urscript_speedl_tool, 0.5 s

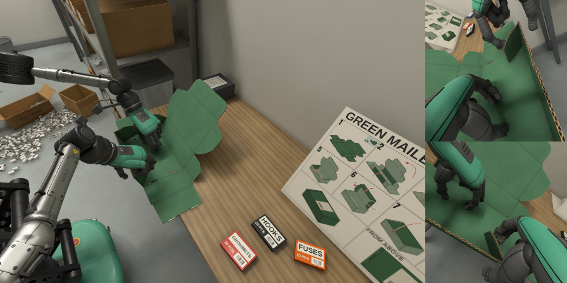R -228 536 395, -10 100 2, 85 7 53, 50, tips 15 15 124, 24 80 126, 6 79 125, -10 40 66, -21 39 60. L -226 576 543, 1 100 0, -76 0 65, 40, tips 15 -20 124, 24 -76 126, 6 -74 126, -10 -40 66, -21 -39 60. Base. Camera 1394, 1 72 70, 100 -1 0

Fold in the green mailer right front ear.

speedl(in_tool([0.008, 0.003, 0.007, -0.03, -0.04, 0.00]), a=5) # right
rq_move(155) # right
set_thumb([0.000, 0.015, 0.000]) # right
set_index([0.000, 0.002, -0.002]) # right
set_middle([0.000, -0.019, 0.000]) # right
set_ring([0.000, 0.000, 0.000]) # right
set_little([0.000, 0.000, 0.000]) # right
speedl(in_tool([0.000, 0.000, 0.000, 0.00, 0.00, 0.00]), a=5) # left
rq_move(124) # left
set_thumb([0.000, 0.000, 0.000]) # left
set_index([-0.002, 0.002, -0.002]) # left
set_middle([0.000, 0.000, 0.000]) # left
set_ring([0.000, 0.000, 0.000]) # left
set_little([0.000, 0.000, 0.000]) # left
set_base([0.000, 0.000, 0.000])
